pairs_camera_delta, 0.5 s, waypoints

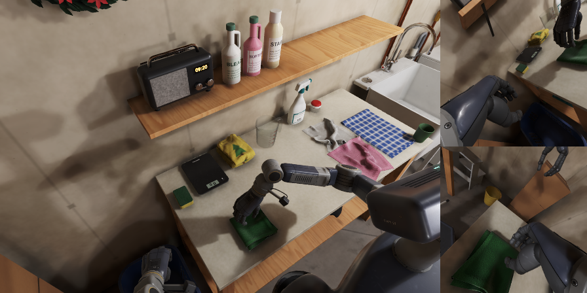R 114 285 1041, 9 67 74, -85 44 -30, 30, tips 15 24 124, 21 69 125, 4 69 125, -13 70 122, -28 71 109. L -165 378 831, 3 55 83, 12 83 -55, 29, tips 15 -25 124, 21 -68 125, 4 -69 125, -13 -68 122, -27 -71 109. Base. Camera 1055, -5 -69 -72

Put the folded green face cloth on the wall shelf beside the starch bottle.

R: position x=-19 y=+46 z=+26 rotation rx=+1.6 ry=+1.8 rz=-1.8 grip=+22 thumb thumb_x=+0 thumb_y=-11 thumb_z=+0 index index_x=+0 index_y=+11 index_z=+0 middle middle_x=+0 middle_y=+11 middle_z=+0 ring ring_x=+0 ring_y=+11 ring_z=+0 little little_x=+0 little_y=+12 little_z=+0 | L: position x=+0 y=+0 z=+0 grip=+1 thumb thumb_x=+0 thumb_y=+0 thumb_z=+0 index index_x=+0 index_y=+0 index_z=+0 middle middle_x=+0 middle_y=-1 middle_z=+1 ring ring_x=+0 ring_y=+0 ring_z=+0 little little_x=+0 little_y=+0 little_z=+0 | base forward=+0 left=+0 turn_left=+0.0
